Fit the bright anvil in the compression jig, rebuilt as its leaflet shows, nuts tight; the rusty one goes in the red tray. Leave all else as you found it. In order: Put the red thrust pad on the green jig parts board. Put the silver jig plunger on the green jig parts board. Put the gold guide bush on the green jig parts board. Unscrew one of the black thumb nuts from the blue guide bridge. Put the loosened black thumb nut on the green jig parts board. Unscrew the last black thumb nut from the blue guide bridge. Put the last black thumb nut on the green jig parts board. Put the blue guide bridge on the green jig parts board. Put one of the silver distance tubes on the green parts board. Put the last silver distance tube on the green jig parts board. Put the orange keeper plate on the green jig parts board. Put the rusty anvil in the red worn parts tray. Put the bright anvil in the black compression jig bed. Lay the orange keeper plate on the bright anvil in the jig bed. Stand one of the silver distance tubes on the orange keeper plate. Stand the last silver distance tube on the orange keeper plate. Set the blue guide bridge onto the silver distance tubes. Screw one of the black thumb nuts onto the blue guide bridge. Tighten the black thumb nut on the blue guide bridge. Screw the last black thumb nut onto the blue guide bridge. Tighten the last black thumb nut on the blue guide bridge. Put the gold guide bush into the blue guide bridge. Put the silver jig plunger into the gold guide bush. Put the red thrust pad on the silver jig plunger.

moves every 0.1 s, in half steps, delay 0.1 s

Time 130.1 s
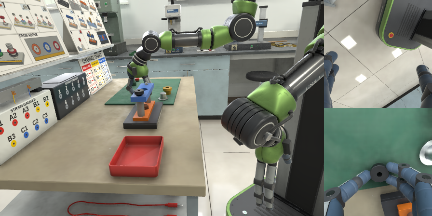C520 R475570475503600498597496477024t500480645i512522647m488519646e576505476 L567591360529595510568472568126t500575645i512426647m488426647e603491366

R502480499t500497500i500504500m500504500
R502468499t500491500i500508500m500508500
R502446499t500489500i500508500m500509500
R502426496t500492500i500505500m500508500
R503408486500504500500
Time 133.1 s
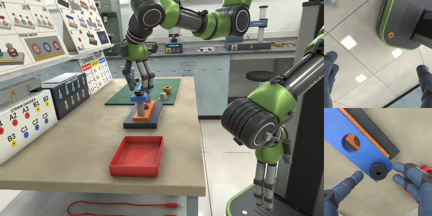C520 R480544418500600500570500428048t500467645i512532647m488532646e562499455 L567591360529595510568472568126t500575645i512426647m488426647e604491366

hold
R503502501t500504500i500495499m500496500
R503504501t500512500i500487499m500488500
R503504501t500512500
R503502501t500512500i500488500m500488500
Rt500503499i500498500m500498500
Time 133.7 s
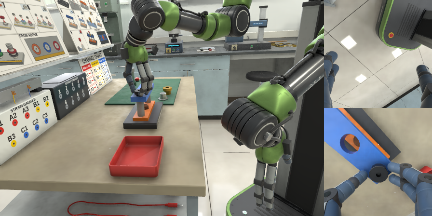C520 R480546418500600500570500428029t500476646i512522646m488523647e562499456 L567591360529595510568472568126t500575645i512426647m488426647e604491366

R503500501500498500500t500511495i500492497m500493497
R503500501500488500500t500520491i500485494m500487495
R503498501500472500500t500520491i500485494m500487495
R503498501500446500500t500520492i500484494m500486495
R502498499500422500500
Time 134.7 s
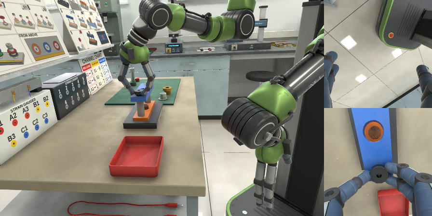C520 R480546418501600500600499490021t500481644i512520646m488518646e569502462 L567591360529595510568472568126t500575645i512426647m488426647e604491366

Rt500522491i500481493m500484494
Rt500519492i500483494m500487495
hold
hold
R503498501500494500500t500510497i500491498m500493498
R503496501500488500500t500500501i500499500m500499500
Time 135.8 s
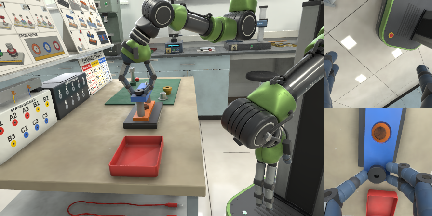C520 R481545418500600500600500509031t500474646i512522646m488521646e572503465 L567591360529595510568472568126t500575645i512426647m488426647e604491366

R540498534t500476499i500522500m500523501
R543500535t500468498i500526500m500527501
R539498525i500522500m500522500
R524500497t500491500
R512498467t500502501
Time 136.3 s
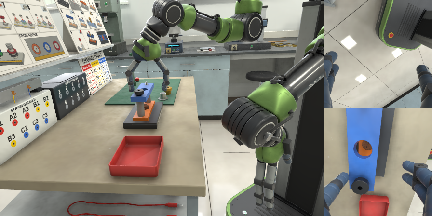C520 R489545425500600500600500509097t500438644i512552647m488552647e580505470 L567591360529595510568472568126t500575645i512426647m488426647e604491366

R518500442t500505502
R534498432t500503501
R552498443t500505501
R562498467t500509502
R550498505t500509502
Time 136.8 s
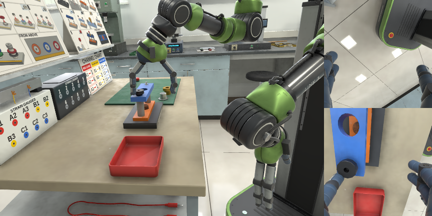C520 R494545414500600500600500508106t500435644i512558647m488558647e580505468 L566591360529595510568472568126t500575645i512426647m488426647e603491366

R527496537
R494500562t500500499
R467500569
R450500556t500496499
R444498534t500490499
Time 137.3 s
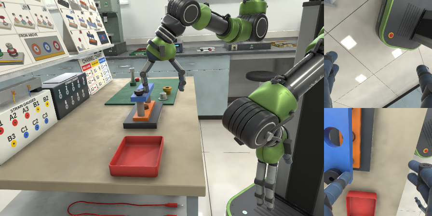C520 R499545421500600500600500509091t500449646i512558647m488558647e585506472 L567591360529595510568472568126t500575645i512426647m488426647e603491366

R453498496t500488499
R475498464
R509498438t500499500
R536498433t500502500
R553496444
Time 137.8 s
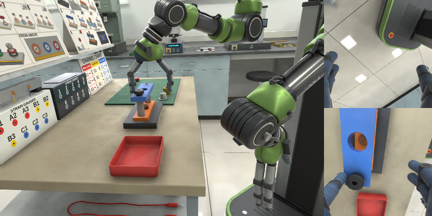C520 R490545420500600500600500508104t500437645i512558647m488558647e579505469 L567591360529595510568472568126t500575645i512426647m488426647e603491366

R560496468t500509502
R548498506t500509502
R525498536t500504501
R495500561t500500501
R470500570t500499500
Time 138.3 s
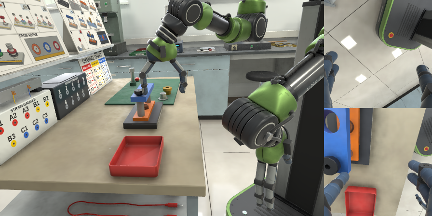C520 R500545415500600500600500509098t500442646i512558647m488558647e584506471 L567591360529595510568472568126t500575645i512426647m488426647e604491366

R451500558t500495499
R442500536t500490498
R453500496t500488498
R475500464
R507496439t500499500
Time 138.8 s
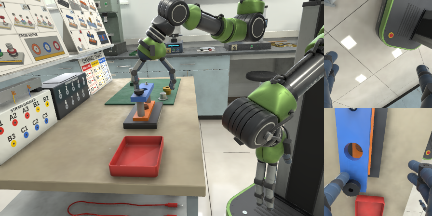C520 R491545425500600500600500509100t500441645i512558647m488558647e581505471 L567591360529595510568472568126t500575645i512426647m488426647e603490366

R536496433t500502500
R553496444t500504501
R560496468t500509502
R548498506t500509502
R526498535t500504501
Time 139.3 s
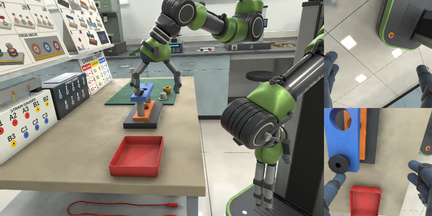C520 R497545413500600500600500509102t500439645i512558647m488558647e581505468 L567591360529595510568472568126t500575645i512426647m488426647e604491366

R495500561t500500499
R470500570t500499500
R451500558t500495499
R443500537t500490499
R457498517t500488499
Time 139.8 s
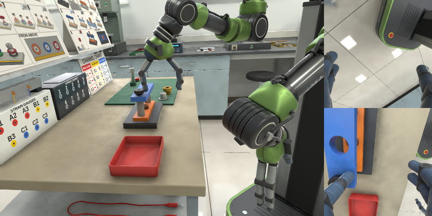C520 R497545424500600500600500509091t500449646i512558647m488558647e585506472 L567591360529595510568472568126t500575645i512426647m488426647e603491366

Rt500494499
R497498502t500500499
Rt500502500
hold
R501498497
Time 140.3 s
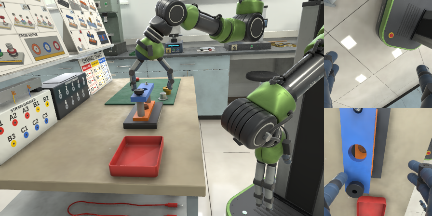C520 R491545426500600500600500509101t500440645i512558647m488558647e582505471 L567591360529595510568472568126t500575645i512426647m488426647e603491366

R499498479
R500498458
R516498438
R535498431
R553498442t500505501
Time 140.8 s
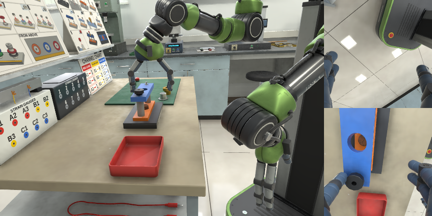C520 R491545421500600500600500508104t500437645i512558647m488558647e579505469 L567591360529595510568472568126t500575645i512426647m488426647e603491366

R561498465t500510502
R550498505t500510502
R527496537t500504501
R495500561t500499500
R468500571t500498500
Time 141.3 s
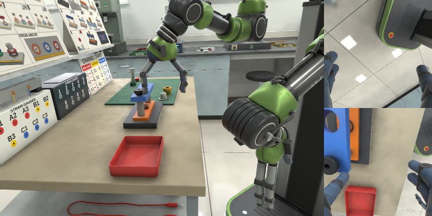C520 R500544415500600500600500509098t500443646i512558647m488558647e584506471 L567591360529595510568472568126t500575645i512426647m488426647e604491366

R450500556
R444500534t500491499
R455500495t500489498
R477498462t500495499
R508496441t500499500
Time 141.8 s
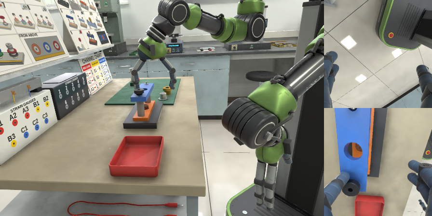C520 R491545425500600500600500509100t500441646i512558647m488558647e582505471 L567591360529595510568472568126t500575645i512426647m488426647e603490366

R535496434t500501500
R554496443t500505501
R561498465t500510502
R550498505t500511502
R525498536t500504501
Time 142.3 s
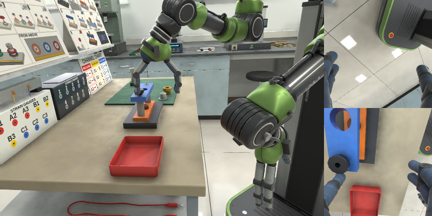C520 R497545413500600500600500509102t500439645i512558647m488558647e581505468 L567591360529595510568472568126t500575645i512426647m488426647e604491366

R495500561t500499500
R470500570
R451500558
R444500534t500492499
R453498496t500489498
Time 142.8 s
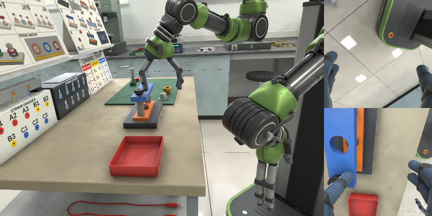C520 R497545424500600500600500509092t500449647i512558647m488558647e585506472 L567591360529595510568472568126t500575645i512426647m488426647e603491366

R477498462t500495499
R510496440t500499500
R536496433t500501500
R553496444t500505501
R559498466t500510502
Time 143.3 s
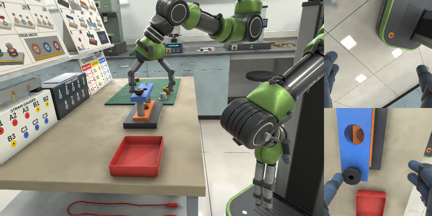C520 R492545417500600500600500508108t500432644i512558647m488558647e579505468 L566591360529595510568472568126t500575645i512426647m488426647e603491366

R548498506t500511502
R526498535t500505501
R495500561t500501500
R470500570t500498500
R453500557
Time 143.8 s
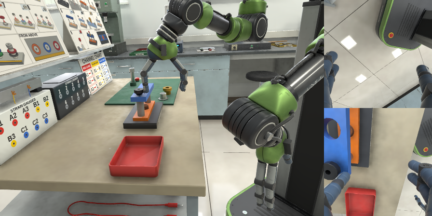C520 R500544418500600500600500509096t500445646i512558647m488558647e585506472 L567591360529595510568472568126t500575645i512426647m488426647e603491366

R445498533t500491499
R455498495t500489498
R475498464t500494499
R508498441t500499500
R534496432t500502500
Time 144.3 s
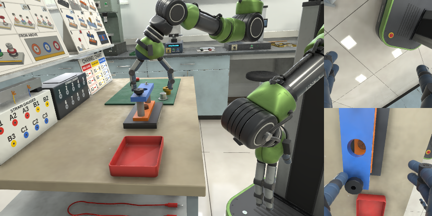C520 R490545423500600500600500509101t500439645i512558647m488558647e580505470 L567591360529595510568472568126t500575645i512426647m488426647e603490366

R554496443
R561496465t500510502
R551498506t500510502
R525498536t500504501
R495500561t500499500
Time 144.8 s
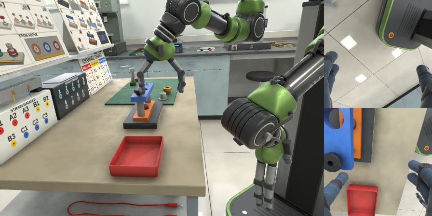C520 R499544413500600500600500509099t500442646i512558647m488558647e582505469 L567591360529595510568472568126t500575645i512426647m488426647e604491366

R469500568
R453500557
R444500539t500491499
R457500517t500488498
R478498506t500495499
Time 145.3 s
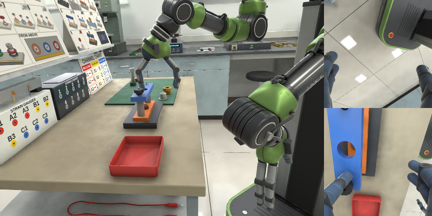C520 R494544425500600500600500509096t500444646i512558647m488558647e583506472 L567591360529595510568472568126t500575645i512426647m488426647e603490366

Rt500500499
Rt500502500
hold
hold
hold
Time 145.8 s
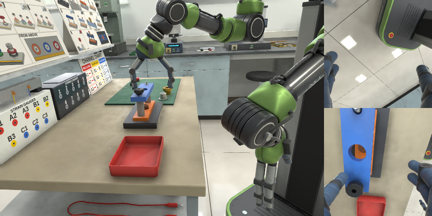C520 R491544426500600500600500509100t500441645i512558647m488558647e582505471 L567591360529595510568472568126t500575645i512426647m488426647e603491366

R500500500
R502500499
R502500499
hold
hold
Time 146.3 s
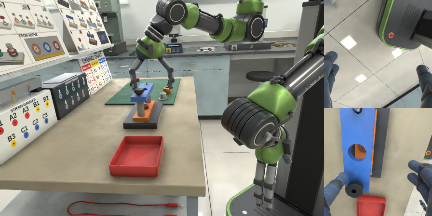C520 R491544426500600500600500509100t500441645i512558647m488558647e582505471 L567591360529595510568472568126t500575645i512426647m488426647e603491366

hold
R499498479
R497500457
R512500436
R533500431
R553498442t500504501
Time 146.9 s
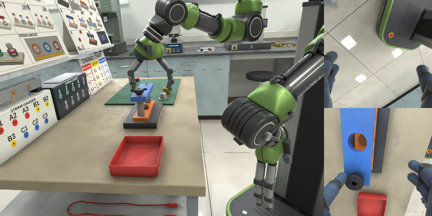C520 R490545420500600500600500508103t500437644i512558647m488558647e579505469 L567591360529595510568472568126t500575645i512426647m488426647e603491366

R562498467t500509502
R551498506t500508502
R525496536t500503501
R495500561t500499500
R469500568
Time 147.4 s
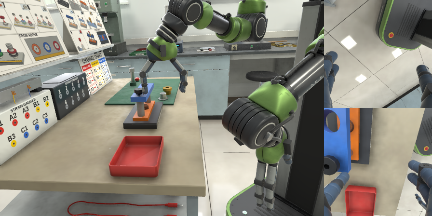C520 R500544415500600500600500509098t500443646i512558647m488558647e584506470 L567591360529595510568472568126t500575645i512426647m488426647e604491366

R451500558
R442500536t500491499
R453500496t500488498
R477498462
R510496440t500499500
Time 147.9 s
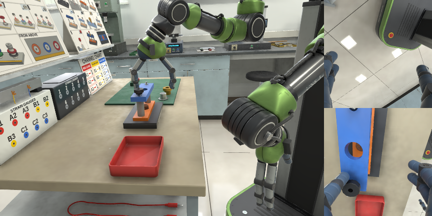C520 R491545425500600500600500509100t500441646i512558647m488558647e581505471 L567591360529595510568472568126t500575645i512426647m488426647e603490366

R536496433t500502501
R553496444t500505501
R558500469t500508502
R545500508t500507501
R523500538t500502500
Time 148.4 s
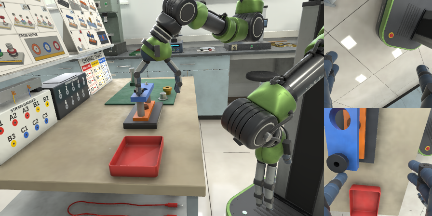C520 R497544413500600500600500509100t500440646i512558647m488558647e581505468 L567591360529595510568472568126t500575645i512426647m488426647e604491366

R495500561t500499500
R469500568
R453498557t500496499
R444500534t500491498
R454498493t500490498
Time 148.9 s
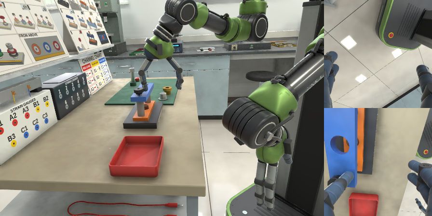C520 R497544424500600500600500509093t500448647i512558647m488558647e584506472 L567591360529595510568472568126t500575645i512426647m488426647e603491366

R477500462t500496499
R510496440t500500501
R535496434t500502501
R554496446
R558500469t500508501
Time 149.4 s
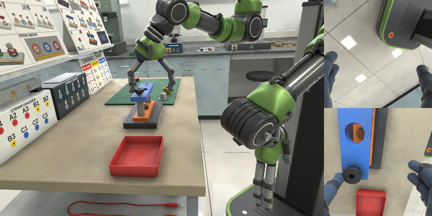C520 R492544416500600500600500508106t500435645i512558647m488558647e579505468 L567591360529595510568472568126t500575645i512426647m488426647e603491366

R546500507t500506501
R523500538t500502500
R495500561t500499500
R469500568
R452500555
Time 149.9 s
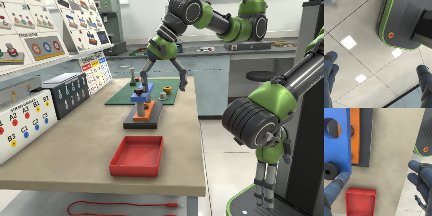C520 R500544418500600500600500509096t500445646i512558647m488558647e584506472 L567591360529595510568472568126t500575645i512426647m488426647e603491366

R443500537t500491499
R457500517t500489498
Rt500494499
Rt500499500
Rt500502500
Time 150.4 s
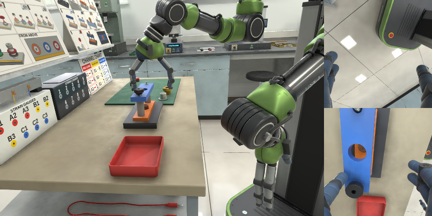C520 R490545426500600500600500509102t500439645i512558647m488558647e581505471 L567591360529595510568472568126t500575645i512426647m488426647e603490366

hold
R502498499t500502500
hold
R484500486t500509500i500492500m500492500
R457500465t500513500i500489500m500488500
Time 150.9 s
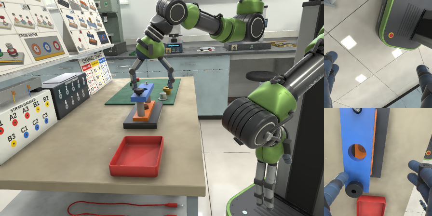C520 R491544426500600500600500509100t500441645i512558647m488558647e581505471 L567591360529595510568472568126t500575645i512426647m488426647e603491366

R441498454t500512500i500489500m500488500
R445498456t500512500i500489500m500488500
R463498471t500512500i500488500m500488500
R484498486t500512500i500488500m500488500
Rt500512500i500488500m500488500
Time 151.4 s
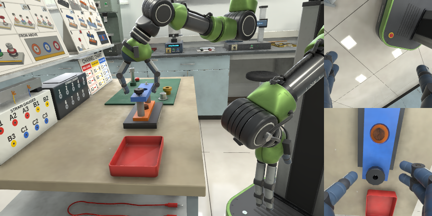C520 R480545418500600500600500509065t500459645i512542647m488541647e571503464 L567591360529595510568472568126t500575645i512426647m488426647e603491366

Rt500512500i500488500m500488500
Rt500512500i500488500m500488500
Rt500512500i500487500m500488500
R500498500501500497500t500505500i500495500m500496500
R500494500500500493500t500505499i500496499m500496499
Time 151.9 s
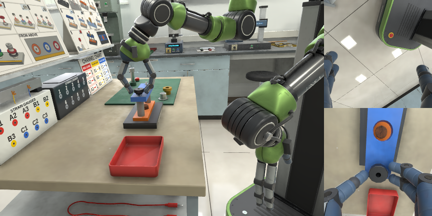C520 R480544417500600500600500509029t500477646i512524647m488523647e570503464 L567591360529595510568472568126t500575645i512426647m488426647e603491366

R503488501499500491500t500509496i500493497m500494497
R503486501t500515494i500488496m500489496
R503488501501500497500
Rt500511496m500491498
Rt500508498i500491498m500493499
